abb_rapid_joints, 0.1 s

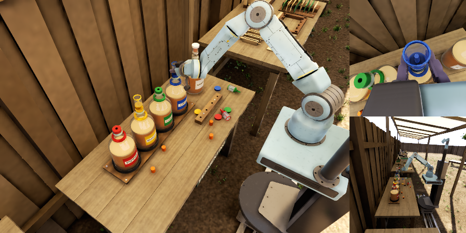R joints 17 52 33 104 50 -53 -31, 733 24 301, 86 -16 -48, -17 -99 2, 35. Torso joints 592. Base. Camera 149 845 1050, 39 -55 -74, -83 -55 -3
MoveAbsJ [16.9,51.8,33.4,104.3,50.1,-53.2,-31.1], vmax, fine, tool0;
g_MoveTo 34.6;
Set_torso [592.4];
Set_base [0.0,0.0,0.0];

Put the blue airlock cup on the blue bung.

MoveAbsJ [17.5,51.5,34.2,104.1,51.1,-51.2,-32.6], vmax, fine, tool0;
g_MoveTo 20.7;
Set_torso [591.3];
